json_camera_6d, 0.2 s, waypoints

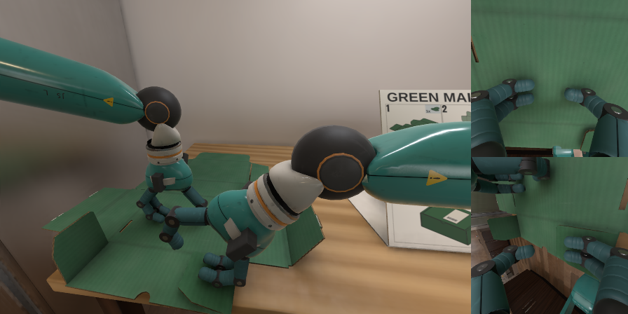R -70 150 252, -69 62 37, 71 68 19, 41, tips 0 -30 129, 12 28 130, -12 28 130. L -129 138 369, -1 92 40, 99 7 -14, 42, tips 0 30 129, 12 -29 130, -12 -30 130. Base. Head 8 23. Camera 272, 0 -92 -39
{"right": {"position": [-0.070, 0.150, 0.252], "rotation": [0.135, -0.388, 0.912, 0.706, 0.683, 0.185], "gripper": 0.041, "thumb": [0.000, -0.030, 0.129], "index": [0.012, 0.028, 0.130], "middle": [-0.012, 0.028, 0.130]}, "left": {"position": [-0.129, 0.138, 0.369], "rotation": [0.157, -0.391, 0.907, 0.988, 0.069, -0.141], "gripper": 0.042, "thumb": [0.000, 0.030, 0.129], "index": [0.012, -0.029, 0.130], "middle": [-0.012, -0.030, 0.130]}, "base": [0.000, 0.000, 0.000], "head": [0.139, 0.401]}

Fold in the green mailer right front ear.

{"right": {"position": [-0.054, 0.135, 0.244], "rotation": [0.143, -0.399, 0.906, 0.810, 0.573, 0.125], "gripper": 0.041, "thumb": [0.000, -0.028, 0.129], "index": [0.012, 0.028, 0.130], "middle": [-0.012, 0.027, 0.131]}, "left": {"position": [-0.130, 0.152, 0.373], "rotation": [0.170, -0.385, 0.907, 0.986, 0.061, -0.158], "gripper": 0.043, "thumb": [0.000, 0.029, 0.130], "index": [0.012, -0.027, 0.133], "middle": [-0.012, -0.035, 0.135]}, "base": [0.000, 0.000, 0.000], "head": [0.137, 0.401]}
